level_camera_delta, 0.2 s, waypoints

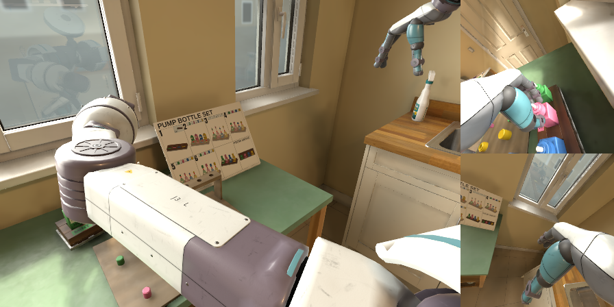R 499 136 814, 0 100 0, -24 0 97, 119, tips 21 -14 152, 30 130 154, 6 130 155. L -436 470 685, -2 100 -5, 51 5 86, 28, tips 21 -30 153, 34 -79 155, 9 -79 155. Base. Camera 1455, -1 46 89, 100 2 0

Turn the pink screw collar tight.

R500500500 L499500499500522500482t502479495i499511497m499507496
